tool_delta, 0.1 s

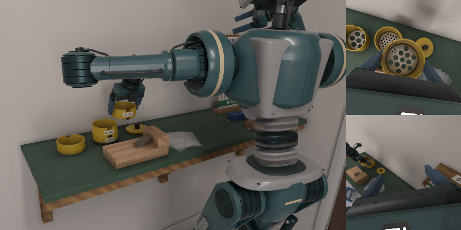R 269 56 1273, -84 40 36, 21 -36 91, 110. L -174 382 1082, -27 89 37, 80 0 59, 101. Base. Camera 524, 2 35 94, 100 -5 0

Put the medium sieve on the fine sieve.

R500500500 L502482524505501492487
